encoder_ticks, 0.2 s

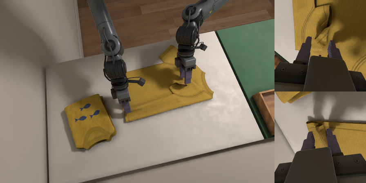R joints -27 -8 -8 95 11 -37 79, 347 -159 40, 52 3 -85, -85 -4 -52, 32. L joints 0 34 -79 98 45 -52 -45, 268 139 45, 52 3 -85, -85 -3 -52, 41. Torso joints 786. Base. Camera 536 -127 764, -33 4 -94, 21 98 -3
1740,1962,1961,3131,2174,1631,2943,32,2043,2437,1144,3165,2560,1458,1534,41,786,0,0,2048

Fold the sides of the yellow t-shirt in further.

1775,1958,1954,3133,2221,1517,2912,32,2028,2449,1248,3194,2356,1385,1621,43,786,0,0,2048
